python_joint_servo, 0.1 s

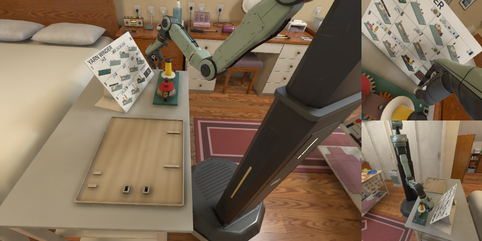R joints -13 27 86 15 -90 -41, 664 191 109, -2 -19 -98, 57 81 -17, 0, tips 19 42 148, 22 65 151, 8 54 76, -14 52 68. Torso joints 633. Base. Camera -282 526 630, 62 -35 -70, -45 -89 5
arm.servo_j([-0.228, 0.479, 1.505, 0.256, -1.565, -0.713])
arm.gripper.move(0.000)
arm.move_thumb(0.019, 0.042, 0.148)
arm.move_index(0.022, 0.065, 0.151)
arm.move_middle(0.008, 0.054, 0.076)
arm.move_ring(-0.014, 0.052, 0.068)
torso.move(0.633)
base.move(0.000, 0.000, 0.000)

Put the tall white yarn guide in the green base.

arm.servo_j([-0.164, 0.540, 1.385, 0.260, -1.517, -0.796])
arm.move_thumb(0.022, 0.054, 0.144)
arm.move_index(0.024, 0.052, 0.146)
